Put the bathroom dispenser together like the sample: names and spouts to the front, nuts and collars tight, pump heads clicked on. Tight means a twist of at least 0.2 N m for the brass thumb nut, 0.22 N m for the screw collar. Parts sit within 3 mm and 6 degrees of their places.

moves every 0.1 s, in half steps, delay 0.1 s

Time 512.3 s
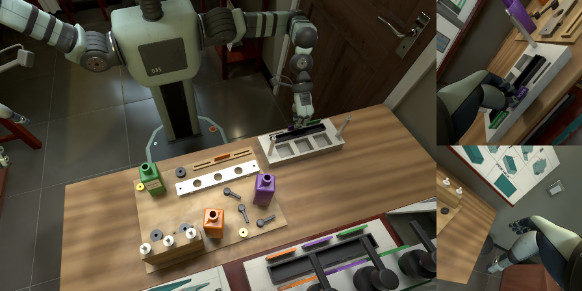C558 R397595317500600500498500400081t513490603i518589604m503590605r489590602e365561395 L566669378501600490483510598003t513469605i519453606m505454605r492464546e571632471

Lt500503500i500497500m500497500
Lt500506500i500494500m500493500r500501503
Lt500505500r500502505
Li501497500r500502507
hold
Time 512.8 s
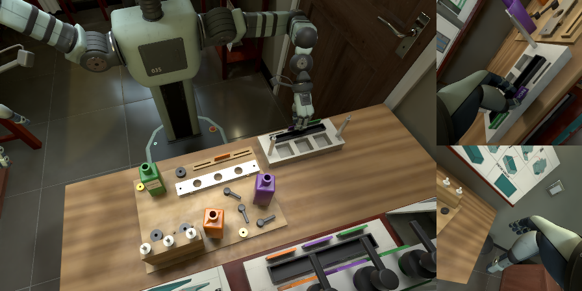C558 R397595316500600500498500400081t513490603i518589604m503590605r489590602e365561395 L566669378501600490483510598014t513474605i519448606m505448605r492466550e571632471

Lr500500504
hold
hold
L494480499
L486462497i500499500m500499500
L463450488501498498500t500503500i500497500m500497500
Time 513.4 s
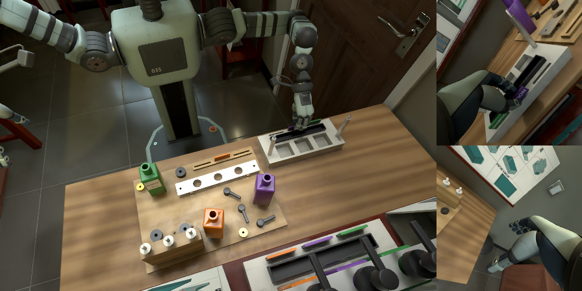C558 R398595316500600500498500400081t513490603i518589604m503590605r489590602e365561395 L566668378501600490483510598015t513475605i520447606m505447606r492466555e572632471

L441446479503496499500
L423444470504496500500
L413444464504494502500e499384428
L408444464504494502500
L407448463504494502500
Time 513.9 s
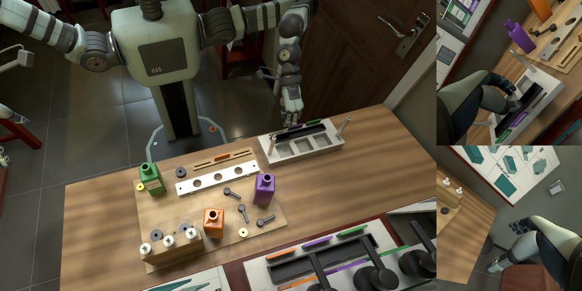C558 R397595316500600500498500400081t513490603i518589604m503590605r489590602e365562395 L551654372501600493480508598020t513477605i520444606m505444606r492466555e574609458

L407462463504494502500
L404486464504494502500
L404516464
L408540464502496501500
L412554466504494500500e432470384
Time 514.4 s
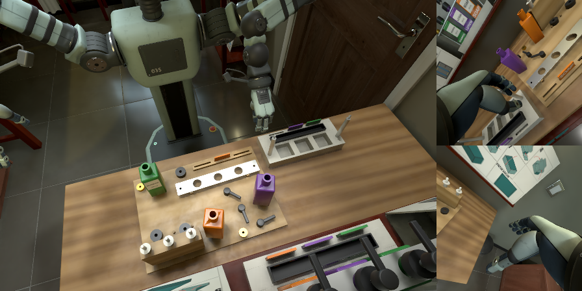C558 R397595316500600500498500400081t513490603i518589604m503590605r489590602e365562395 L524649361501600496475504597021t513478605i520444606m505444606r492466555e559581429

L415554465504494500500
L420550468502496501500
L430544475502496501500
L450536483
L470528489500498500500
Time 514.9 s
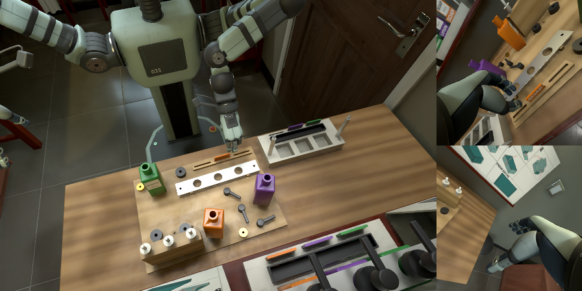C558 R397595316500600500498500400081t513490603i518589604m503590605r489590602e365562395 L503662353501600500471500596021t513478605i520444606m505444606r492466555e540579405

L488520496
L497510501
L501504503
hold
hold
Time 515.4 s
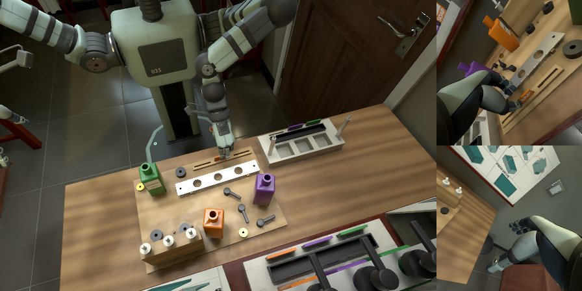C558 R397595316500600500498500400081t513490603i518589604m503590605r489590602e365562395 L500666351501600500470501595021t513478605i520444606m505444606r492466555e538580402

hold
hold
hold
L503498504
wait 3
L500516500t500495500i500505500m500504500
